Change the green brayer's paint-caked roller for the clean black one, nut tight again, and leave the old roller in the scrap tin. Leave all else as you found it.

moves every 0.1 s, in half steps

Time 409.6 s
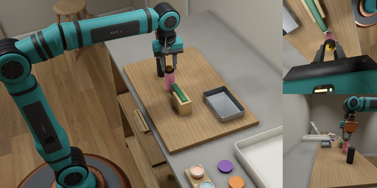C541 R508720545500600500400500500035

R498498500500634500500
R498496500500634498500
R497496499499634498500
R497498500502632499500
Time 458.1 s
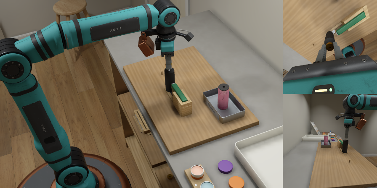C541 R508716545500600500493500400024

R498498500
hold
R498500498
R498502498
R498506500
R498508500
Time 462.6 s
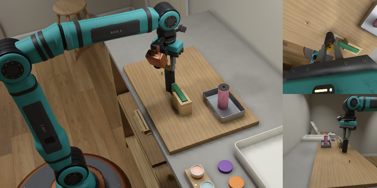C541 R508719545500600500580500440024

R497498500500534500500
R499498499
hold
R499498499500492500500
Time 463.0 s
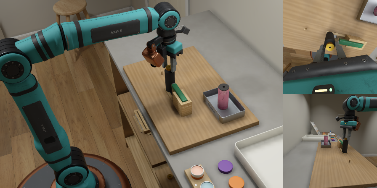C541 R508719545500600499570500428035

R497498500500452500500
R497498500500408500500
R497498500500378500500
R497498499500370500500
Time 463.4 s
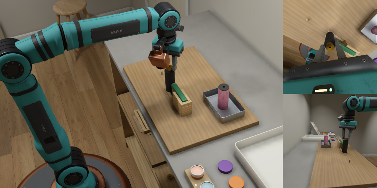C541 R508719545500600500594500466035

R497498499500368500500
R498498498500366500500
R498498500500366500500
R498498499500366500500
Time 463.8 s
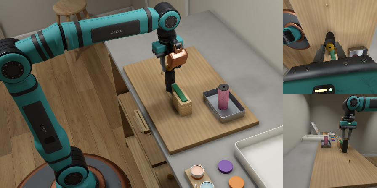C541 R508719545500600500588500547035

R498498499500368500500
R498498499500368500500
R497498500502368499500
R497498499502366499500
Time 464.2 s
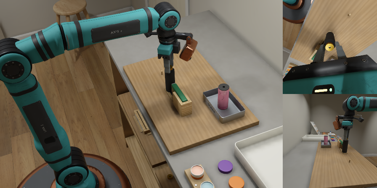C541 R508719545500600500524500597035

R498496499502366500500
R498496500500366500500
R498498500500368500500
R498498499500368500500
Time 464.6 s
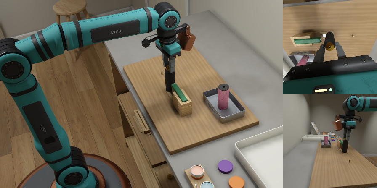C541 R508719545500600500444500583035

R498498499500368500500
R499498499500366500500
R497498499500366500500
R497498499500368500500
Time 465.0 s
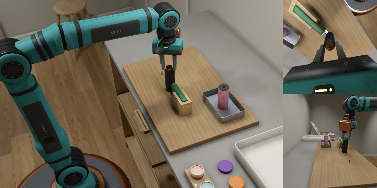C541 R508719545500600500401500514035

R498498500500368500500
R498498500500368500500
R498498499500366500500
R498496499500366500500
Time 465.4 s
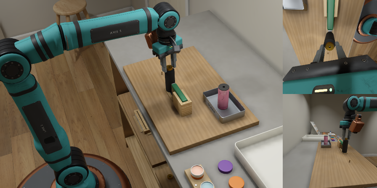C541 R508719545501600500423500436035

R498498499499368502500
R500498500498376501500
R498498501500414500500
R498498501500458500500
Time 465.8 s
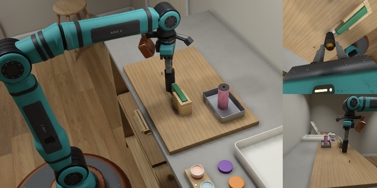C541 R508719545500600500488500401035

hold
R498498498500498500465
R498498498500500500500
hold
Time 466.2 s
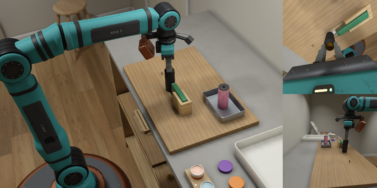C541 R508719545500600500493500400025

hold
hold
hold
R498498500500546500500
R498498500500592500500
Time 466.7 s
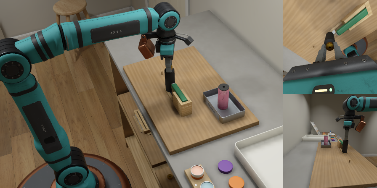C541 R508719545500600500478500402025

R498498500500624500500
R497498499500628500500
R497498499500630500500
R497498500500630500500
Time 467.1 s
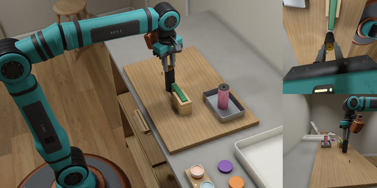C541 R508719545500600500414500448025

R498498499500630500500
R498498499500630500500
R498498500500630500500
R498498500500630500500
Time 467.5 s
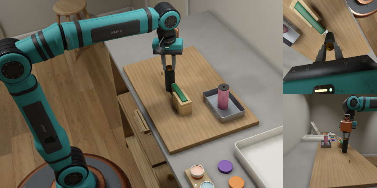C541 R508719545500600499404500527025

R498498498502630500500
R497498499502630499500
R497498499502630499500
R497498500500630500500
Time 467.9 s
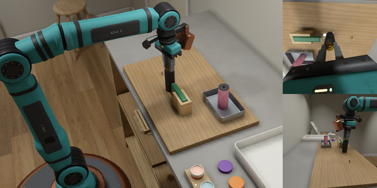C541 R508719545500600500454500589025

R497498501500630500500
R497498501500630500500
R498498500500630500500
R498498500500630500500
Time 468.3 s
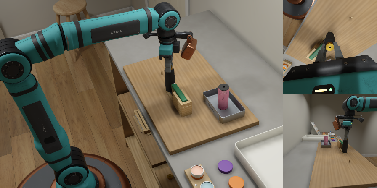C541 R508719545500600500533500594025

R498498500500630500500
R497498499500630500500
R497498500500630500500
R497498500500630500500
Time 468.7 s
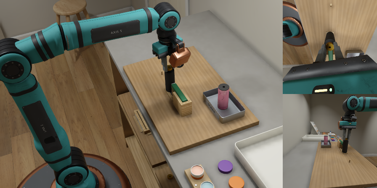C541 R508719545500600500591500540025

R498498499500630500500
R498498499500630500500
R498498500500630500500
R498498500500626500500
